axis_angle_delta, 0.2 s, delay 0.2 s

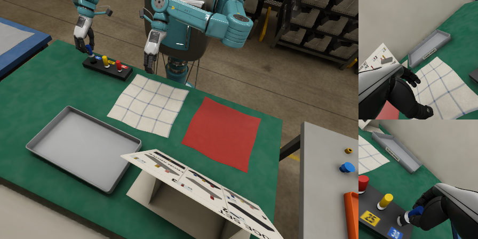R 484 -279 106, 1 0 -100, 100 -8 1, 13, tips 15 32 124, 20 61 126, 4 59 125. L 481 40 145, 0 0 -100, -99 -15 0, 63, tips 15 -8 124, 21 -85 126, 4 -85 125. Base. Camera 1034 327 686, -53 -12 -84, -36 93 9

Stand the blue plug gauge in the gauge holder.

right position: 0.0 0.0 -1.6; rotation: 0.97 -0.24 -0.01 0.5; gripper: 0.0; thumb: 0.3 1.9 -0.6; index: -0.1 -1.3 -0.5; middle: 0.0 -0.4 -0.2
left position: 0.0 0.0 0.0; rotation: 0.63 0.02 -0.78 0.1; gripper: 6.3; thumb: 0.0 0.0 0.0; index: 0.0 0.0 0.0; middle: 0.0 0.0 0.0
base: 0.0 0.0 0.0
